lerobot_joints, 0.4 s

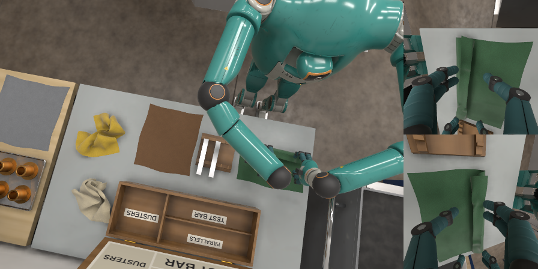R joints 98 37 -83 74 109 -90 -124, 473 -73 918, -30 0 -95, -95 0 30, 44, tips 0 -31 145, 12 30 147, -12 30 147. L joints 99 37 -85 75 -71 89 56, 473 68 917, -29 1 -96, 96 0 -29, 45, tips 0 32 146, 12 -30 147, -12 -30 147. Torso joints 470. Base. Camera 577 -295 1804, -16 -3 -99, -20 98 0
{"right_j1.pos": 97.7, "right_j2.pos": 37.4, "right_j3.pos": -83.1, "right_j4.pos": 74.4, "right_j5.pos": 109.0, "right_j6.pos": -90.3, "right_j7.pos": -124.3, "right_grip.pos": 35, "right_thumb_x.pos": 0.0, "right_thumb_y.pos": -31.2, "right_thumb_z.pos": 145.5, "right_index_x.pos": 11.5, "right_index_y.pos": 30.2, "right_index_z.pos": 146.6, "right_middle_x.pos": -11.5, "right_middle_y.pos": 30.4, "right_middle_z.pos": 146.5, "left_j1.pos": 98.9, "left_j2.pos": 36.8, "left_j3.pos": -84.7, "left_j4.pos": 74.6, "left_j5.pos": -70.5, "left_j6.pos": 89.1, "left_j7.pos": 56.4, "left_grip.pos": 35, "left_thumb_x.pos": 0.0, "left_thumb_y.pos": 31.5, "left_thumb_z.pos": 145.5, "left_index_x.pos": 11.5, "left_index_y.pos": -30.1, "left_index_z.pos": 146.7, "left_middle_x.pos": -11.5, "left_middle_y.pos": -30.3, "left_middle_z.pos": 146.7, "t1.pos": 469.9, "forward.pos": 0.0, "left.pos": 0.0, "turn_left.pos": 0.0}

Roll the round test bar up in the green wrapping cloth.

{"right_j1.pos": 98.3, "right_j2.pos": 43.4, "right_j3.pos": -83.7, "right_j4.pos": 90.8, "right_j5.pos": 101.0, "right_j6.pos": -82.5, "right_j7.pos": -113.6, "right_grip.pos": 19, "right_thumb_x.pos": 0.0, "right_thumb_y.pos": -17.5, "right_thumb_z.pos": 142.9, "right_index_x.pos": 11.5, "right_index_y.pos": 18.8, "right_index_z.pos": 145.2, "right_middle_x.pos": -11.5, "right_middle_y.pos": 19.0, "right_middle_z.pos": 145.2, "left_j1.pos": 100.1, "left_j2.pos": 42.7, "left_j3.pos": -85.9, "left_j4.pos": 91.0, "left_j5.pos": -78.5, "left_j6.pos": 80.8, "left_j7.pos": 67.4, "left_grip.pos": 20, "left_thumb_x.pos": 0.0, "left_thumb_y.pos": 18.0, "left_thumb_z.pos": 142.5, "left_index_x.pos": 11.5, "left_index_y.pos": -18.7, "left_index_z.pos": 144.8, "left_middle_x.pos": -11.5, "left_middle_y.pos": -19.7, "left_middle_z.pos": 144.8, "t1.pos": 470.0, "forward.pos": 0.0, "left.pos": 0.0, "turn_left.pos": 0.0}
